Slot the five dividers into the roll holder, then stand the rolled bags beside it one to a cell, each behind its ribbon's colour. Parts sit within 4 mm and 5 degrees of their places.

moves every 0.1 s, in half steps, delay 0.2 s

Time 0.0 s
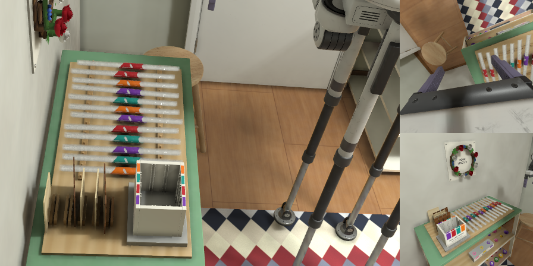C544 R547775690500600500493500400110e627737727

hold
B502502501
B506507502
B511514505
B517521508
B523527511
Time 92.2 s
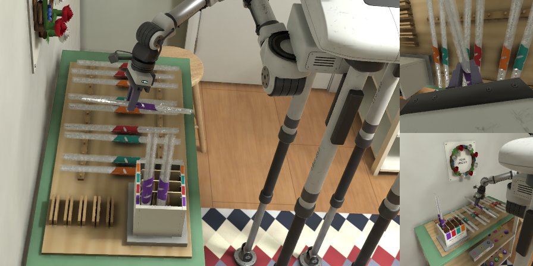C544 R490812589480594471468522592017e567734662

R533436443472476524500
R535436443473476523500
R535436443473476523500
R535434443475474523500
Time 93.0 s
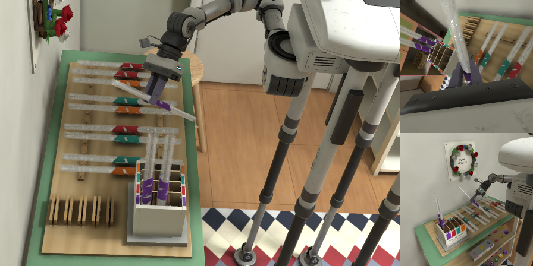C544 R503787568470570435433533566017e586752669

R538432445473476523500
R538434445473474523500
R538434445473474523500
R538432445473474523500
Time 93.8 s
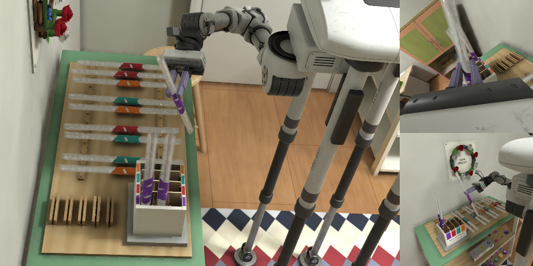C544 R519759545483530406406524525017e579778667

R515482392477478520500
R514492380477480520500
R515498378478480518500
R513500384481484515500
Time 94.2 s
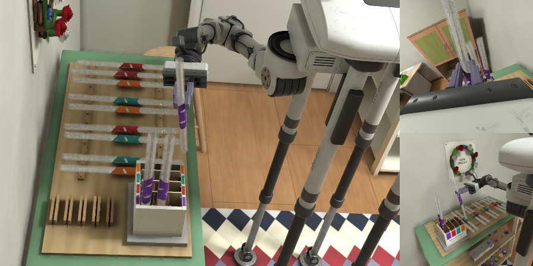C544 R523753526495513401401512506017e561784661

R509502395487488514500
R505502422491494509500
R502504450496496505500
R498502477
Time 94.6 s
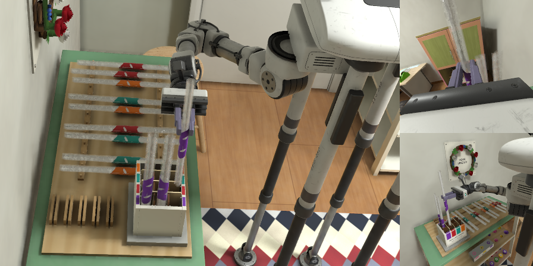C544 R526753504505501400400501495017e539783648

hold
hold
hold
hold
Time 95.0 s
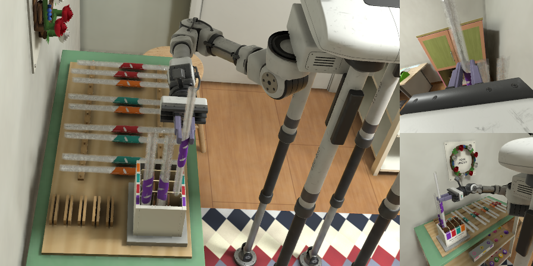C544 R526753499506499400400500494017e532779644

R500510500
R500522500
R500544500
R500564500
R500586500
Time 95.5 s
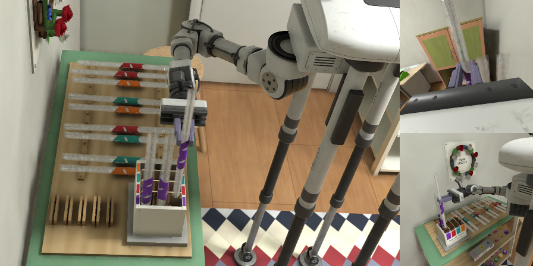C544 R526756499506499400400500494017e533781644

R500596500
R500598500
R500594500
R500578500
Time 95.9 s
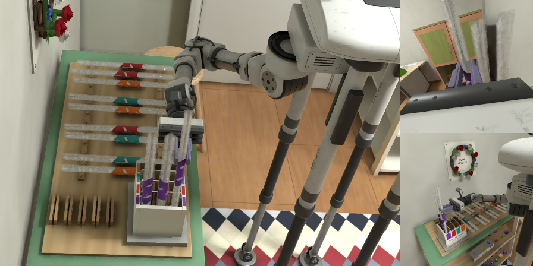C544 R526772499506499400400500494017e539796643

R500558500
R500534500
R499518502502500501509
R500506500
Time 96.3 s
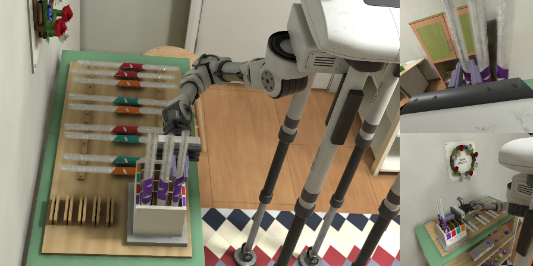C544 R526785499506499400400500494017e549810641

R500502500500500500500
hold
hold
hold
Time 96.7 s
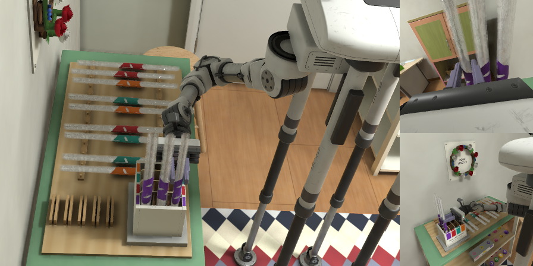C544 R526788499506499400400500494026e550811641

hold
hold
R499500511
R498500526
R498500550
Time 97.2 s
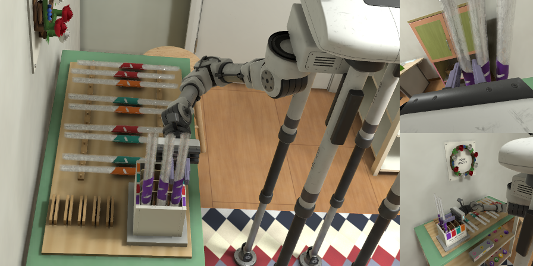C544 R526788499506499400400500494026e550811641

R495500569
R492502585504502497500
R486504591507506495500
R477510596512512488500
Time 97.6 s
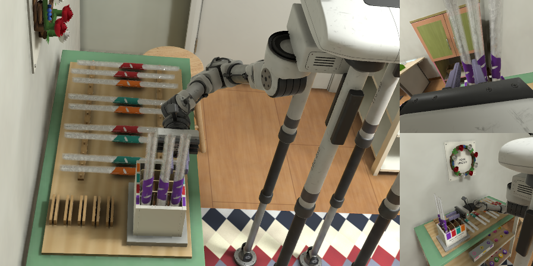C544 R525788510506499400400500494026e560814645

R470514597517516484500
R464518596521520479500e563444549
R459520596524522478500
R458522595527524477500
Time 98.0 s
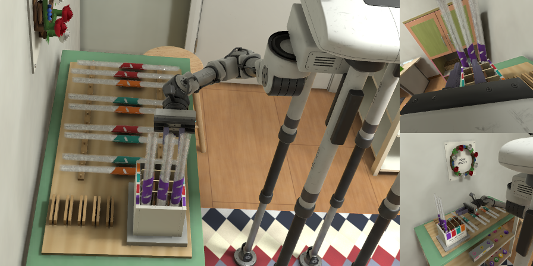C544 R520790529497508400400509504026e576810654

R459524598527524477500
R459522598527524477500
R459522598525524477500
R460522599525524477500
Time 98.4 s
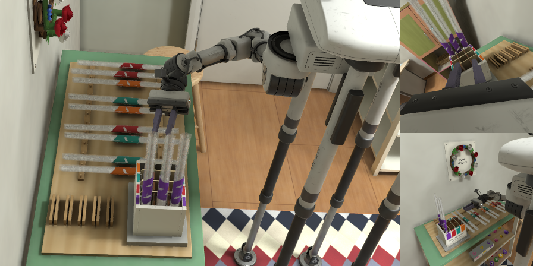C544 R512795548484527405405522523026e587795663

R460522599527524477500
R462522600527524477500
R462522600528524476500
R462524600528526476500
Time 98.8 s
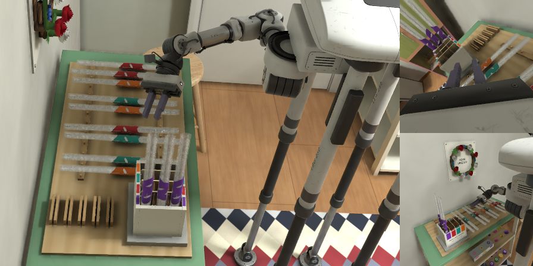C544 R504799568475547415415530542026e593779668

R462524600527526477508
R464528600527524477500
R464532600525524477500
R464536600527524477500
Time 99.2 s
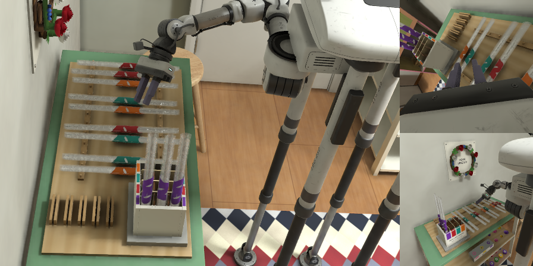C544 R496804588471566431429534562026e594763670

R466538601527524477500
R466536601527524477500
R466536601527524477500
R468536602527524477500
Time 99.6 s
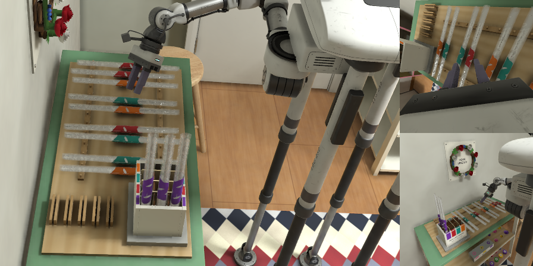C544 R489811608473581448446531578034e590750669

R468536602528526476500
R468536602528526476500
R468534602527524477500
R470536601527524477500
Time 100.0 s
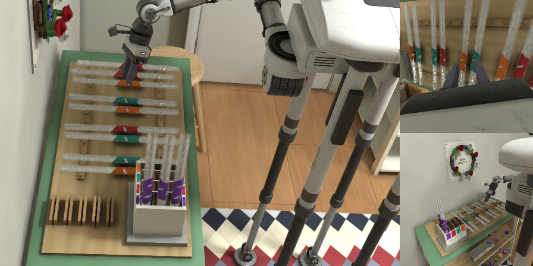C544 R482818628480593468465523591034e581741667

R471534599527524477500
R472532593527522477500
R474526585523520480500
R481520562518516486500
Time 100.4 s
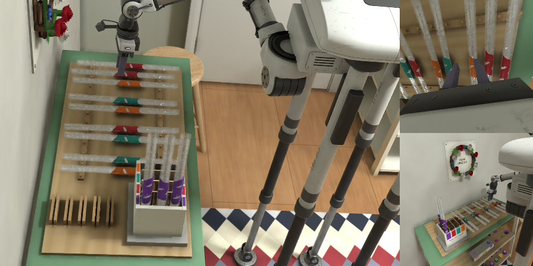C544 R476825648491599488484511598034e569738663

R489514541511510492500
R496508518506504496500
R497502505
hold
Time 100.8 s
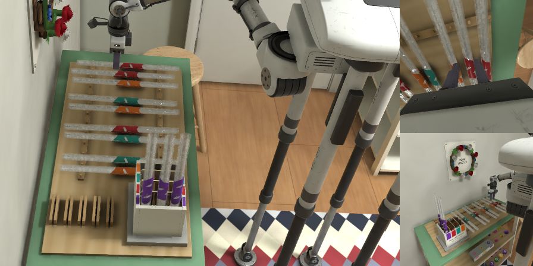C544 R473829659499600498493502600034e559739660

hold
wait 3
R499516502
R499534502
R497556501
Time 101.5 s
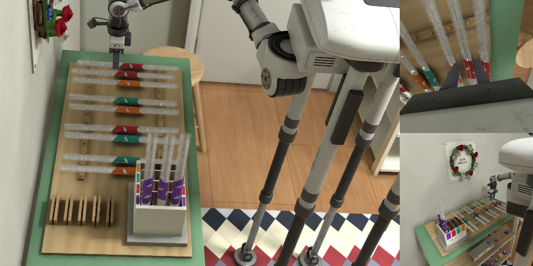C544 R473829660500600500494500600034e558739660

R498564499
R499554497
R500534500
R500514500
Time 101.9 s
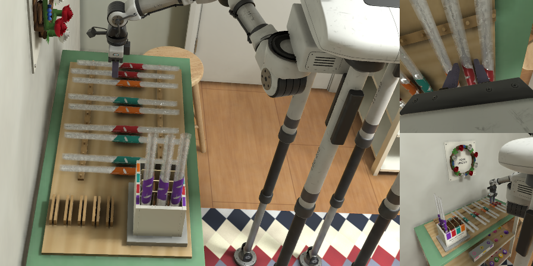C544 R472840660500600499494501600034e556744660

hold
hold
R500500500500500500482
hold
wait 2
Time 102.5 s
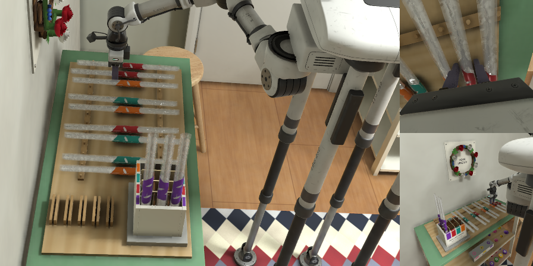C544 R472843660500600499494501600034e555747660

hold
hold
hold
hold
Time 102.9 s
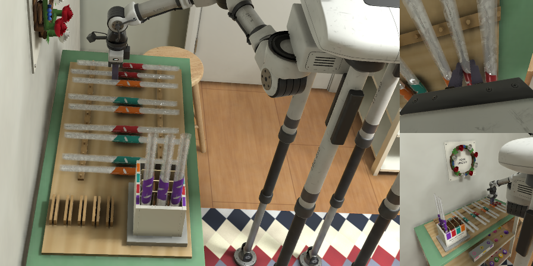C544 R472843660500600499494501600017e555747660

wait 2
R500490500
R500476500
R502456492497498501500
R503442479494496504500
R507432459489490508500
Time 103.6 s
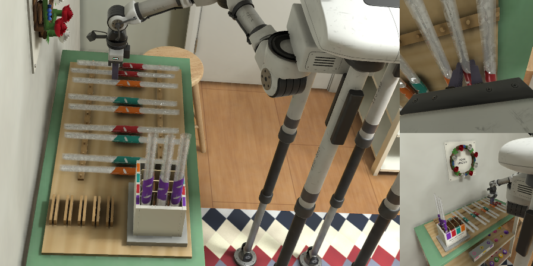C544 R472841660500600500494500600017e555746660

R511428441485486513500
R516432421480480519500
R521436408476478522500
R522440401473476523500
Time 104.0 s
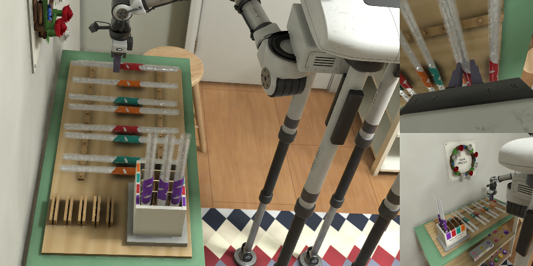C544 R474828653495600493488506599017e562739661

R521440399473476523500
R521440399473476523500
R523438400473476523500
R523438400473476523500
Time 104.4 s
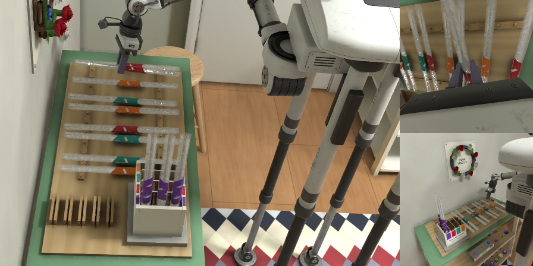C544 R478816634482595475470519594017e575737665

R523438398473476523500
R523436398472476522500
R523436400472476522500
R524436401473474523500
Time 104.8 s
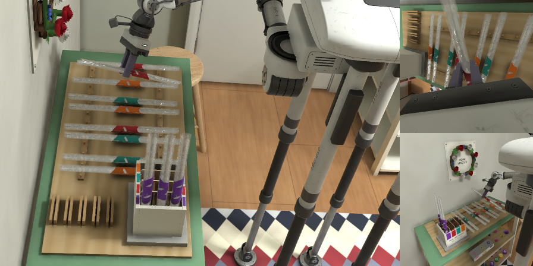C544 R483803614474586456452528583017e584741667

R524436401473474523500
R525436399473476523500
R525434399473476523500
R527434400473476523500
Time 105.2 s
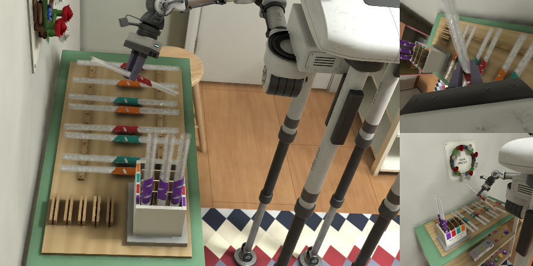C544 R488790594471572436434533567017e587749669

R528434402473476523500
R528436402473476523500e468550498
R528434402473476523500e460550496
R528434402473476523500e449550490
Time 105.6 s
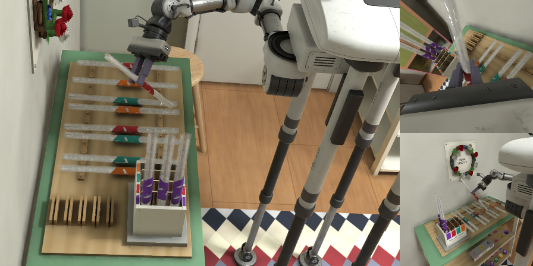C544 R493777574473554420419532549017e585759669

R528434402473476523500e440550486
R528434402472476524500e434544481
R529444401473476523500
R524454396473476523500
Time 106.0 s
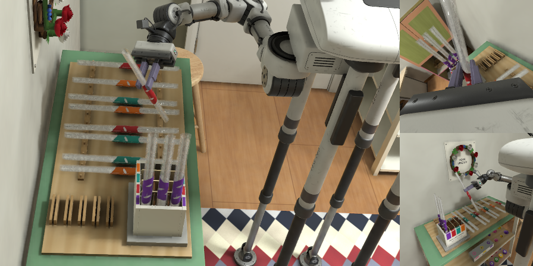C544 R499763555480535409408526530017e575768668

R521466390473476523500
R517482384475476523500
R513492384476478522500
R511498392480482517500
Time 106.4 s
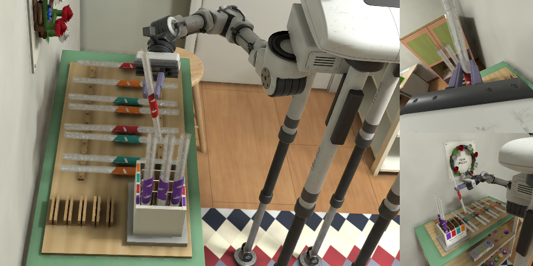C544 R504754534492515402402514510017e558778661

R507500408485486513500
R506502434492492507500
R503502457
R501500480499500502500
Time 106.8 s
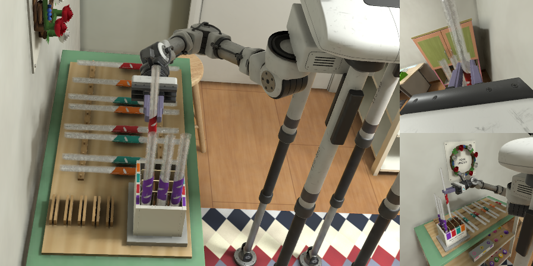C544 R507753513505501400400502496017e539786647

hold
hold
hold
hold
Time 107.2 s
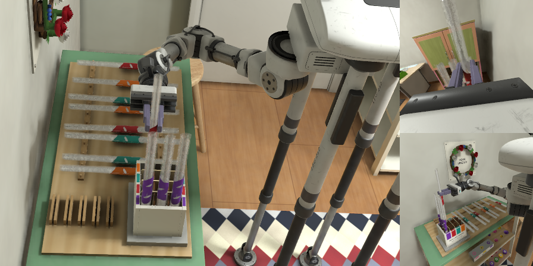C544 R507753507506500400400500494017e535786644

R500508500
R500522500
R500544500
R499566502
R500586500
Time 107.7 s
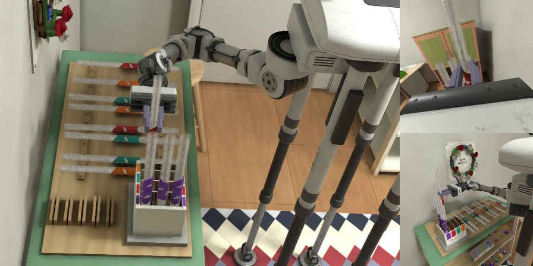C544 R507755507506500400400500494017e536788644

R500596500
R500598500500500500500
R500592500
R500578500
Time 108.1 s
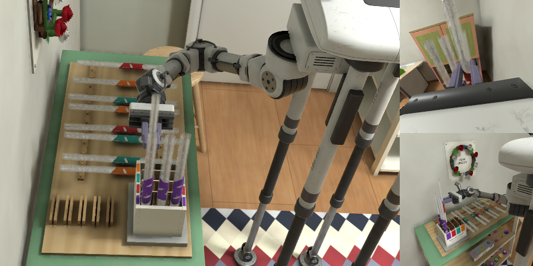C544 R507770507506500400400500494017e541800643

R500558500
R500536500
R500518500500500500509
hold
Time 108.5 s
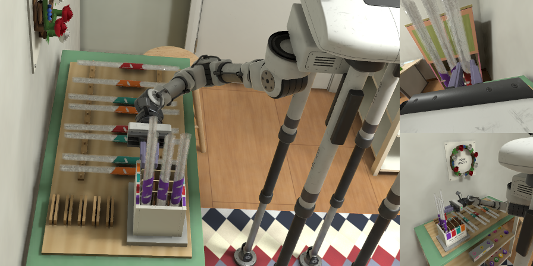C544 R507786507506499400400500494017e549811640

hold
hold
hold
hold
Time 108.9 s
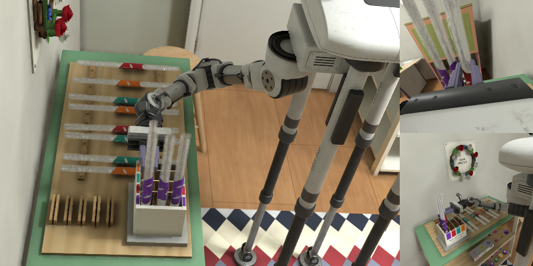C544 R507788507506499400400500494026e550813640

hold
hold
hold
R499500511
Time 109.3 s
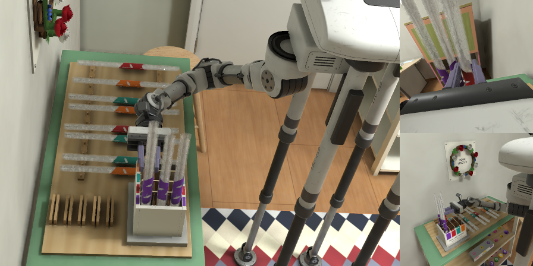C544 R507788507506499400400500494026e550813640

R499500524
R497500547
R496500567
R493502581504502497500
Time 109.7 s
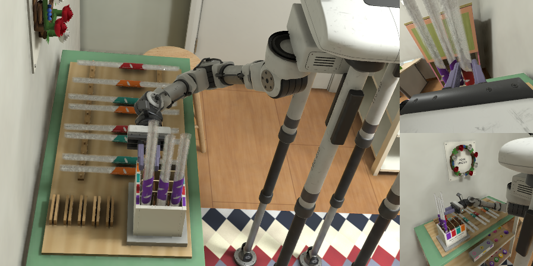C544 R507788509506499400400500494026e552813640

R491504582507506495500
R486510573512510490500
R482516565517516484500
R477518556521520479500
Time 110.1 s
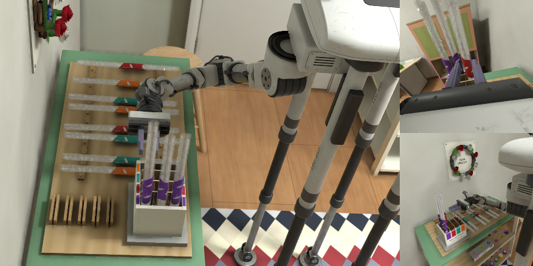C544 R505788524504501400400502496026e562813646

R474520552526522479500
R474522548527524477500e512400553
R476522548527524477500e511392550
R475522550527524477500
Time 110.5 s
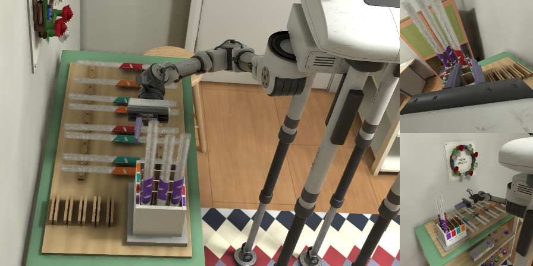C544 R502791535494513401401512508026e568802656

R477522551527524477500
R476522553525524477500
R478522554525524477500
R476520553527524477500
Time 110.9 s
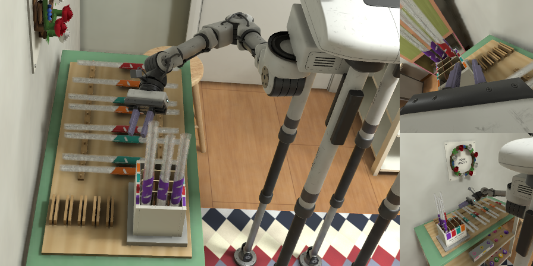C544 R496796545480535408408525530026e570780665

R479520552527524477500
R479522552527524477500
R480526550527524477505
R479528548527524477500
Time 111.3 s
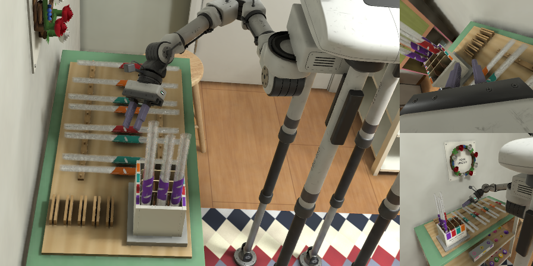C544 R492801556473554420419532549026e571758667

R480532546527526477500
R481534544527526477500e472424471
R483536543527524477500e469458476
R483538543528524476500e466486483
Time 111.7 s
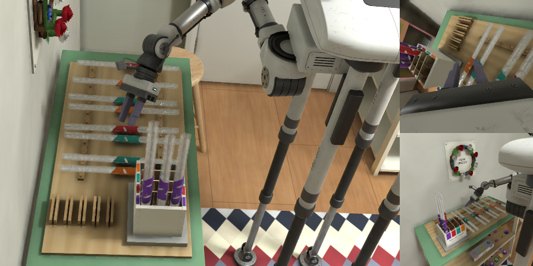C544 R488806566471572437434533568031e567737662

R482538545528524476500e464500487
R483536543527524477500e463510489
R485536544527524477500e461508485
R486536542527524477500e457512483
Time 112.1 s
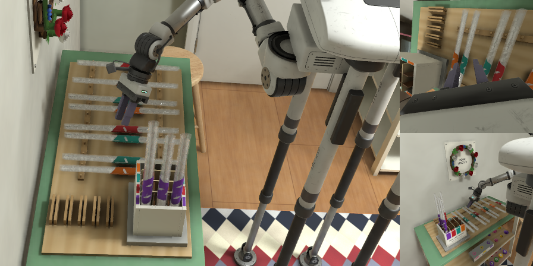C544 R484814574475586456452528583031e561732659

R486536542527524477500e456506481
R486536542527524477500e452496472
R485532544527524477500e448490465
R487530540524524478500e453506473
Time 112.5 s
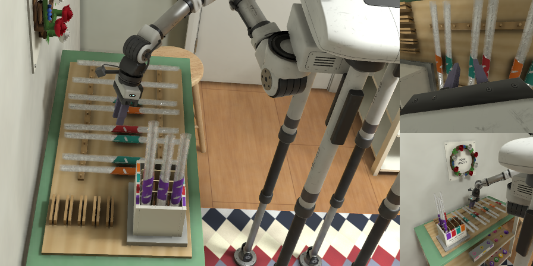C544 R481821583484596476471519594031e553734656

R489526535523520480500e460524482
R494522526516514486500e469520485
R495512515511510492500e479506488
R498506508
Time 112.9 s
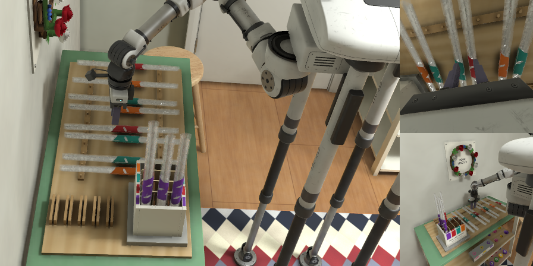C544 R478827591496600494488505599031e543735651

R499502502503502499500
hold
hold
hold
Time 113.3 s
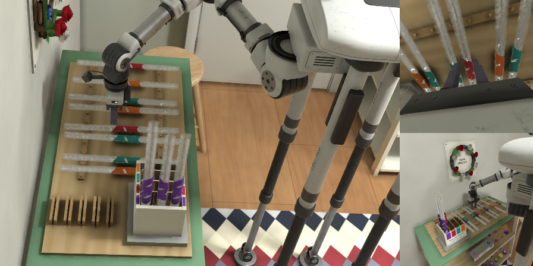C544 R478829593500600499493501600031e541736649

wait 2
R500516500
R500532500
R500554500
R497562501500498500500
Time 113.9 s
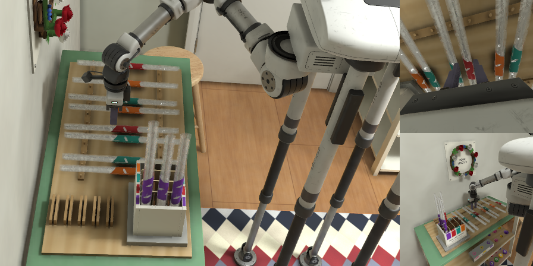C544 R478830593500600500493500600031e540737649

R498554499
R500534500
R500514500
hold
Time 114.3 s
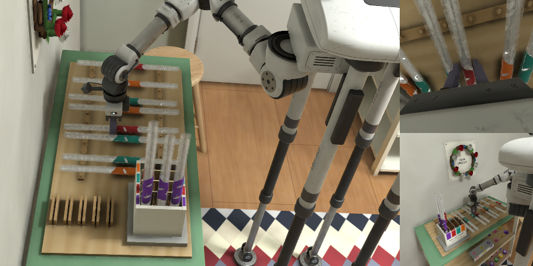C544 R478840593500600500492500600031e538743649

hold
R500500500500500500485
hold
hold
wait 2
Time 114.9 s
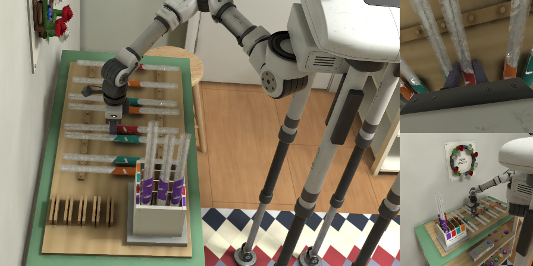C544 R477843593500600499492501600031e537744649

hold
hold
R500500500500500500497
hold
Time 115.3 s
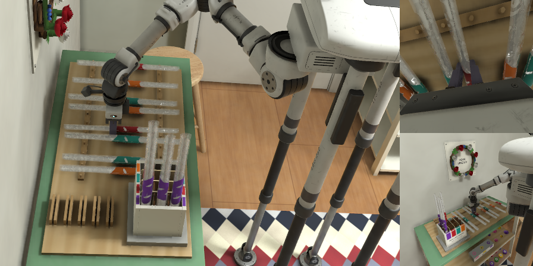C544 R477843593500600499492501600017e537744649

R500500500500500500496
R500500500500500500490
R500498500
R500494500500500500503
hold
